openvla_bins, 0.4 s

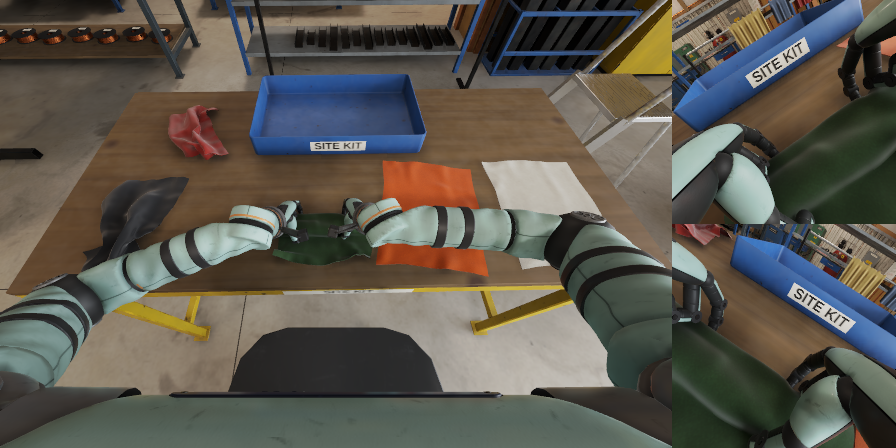R 20 1 634, -28 50 82, -1 -86 51, 33, tips 13 8 106, 13 70 98, 5 38 53. L -88 5 638, 27 48 84, 1 87 -50, 37, tips 12 -7 96, 13 -74 98, 5 -38 53. Base. Head 0 55. Camera 557, 0 -52 -86

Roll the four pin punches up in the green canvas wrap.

128 129 127 128 128 128 58 128 128 128 128 128 128 128 128 128 128 130 128 128 128 128 65 128 121 126 129 135 126 128 128 128 128 128 128 128 128
